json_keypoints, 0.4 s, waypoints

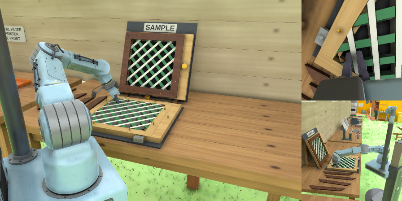R 413 552 36, 39 -3 -92, -7 -100 0, 11. Base. Camera -24 -606 524, 45 81 -37, 87 -49 0
{"arm": {"points": [366.6, 555.4, 147.0, 414.1, 567.5, 36.4, 412.1, 536.3, 36.5]}, "base": [0.0, 0.0, 0.000]}

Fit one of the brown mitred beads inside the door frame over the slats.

{"arm": {"points": [366.1, 556.2, 144.6, 414.0, 575.7, 33.9, 411.0, 529.5, 34.1]}, "base": [-0.1, 0.1, 0.000]}
